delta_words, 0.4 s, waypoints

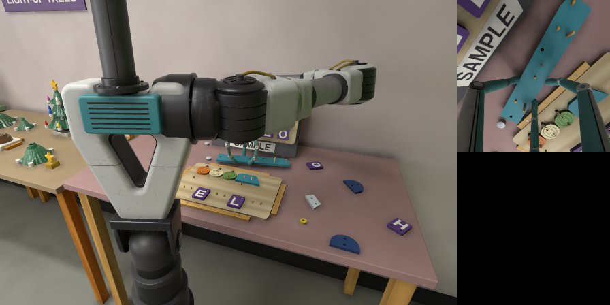R 50 522 928, 0 100 0, -16 0 -99, 58, tips 0 -41 199, 27 18 199, -27 18 199. Base. Camera 546, -1 47 88, 100 1 0

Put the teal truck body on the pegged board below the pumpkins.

R left 39 up 58 near 61 cw 6 close 15t500512498i492494498m507493498 B500501500
